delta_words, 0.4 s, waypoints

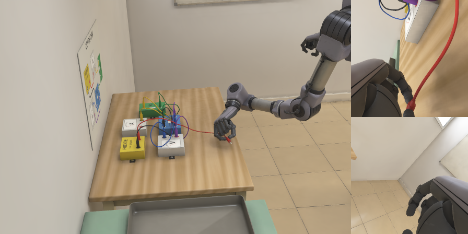R 645 708 2185, -8 97 21, -55 -22 80, 10, tips 16 28 109, 22 64 110, 5 43 74, -11 40 66, -27 37 60. L 166 878 1623, 20 77 -60, 88 14 46, 0, tips 14 -35 108, 22 -55 110, 5 -44 66, -12 -41 58, -27 -39 53. Base. Camera 918, -2 42 91, 100 6 0

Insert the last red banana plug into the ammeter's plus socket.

R right 0 open 1t500500500i500500500m500500499r500500500l500500500 L left 11 up 53 away 30 tipaway 20 cw 12 tipright 5t504483491i499515489m500499497r500498498l500498498 B500500500
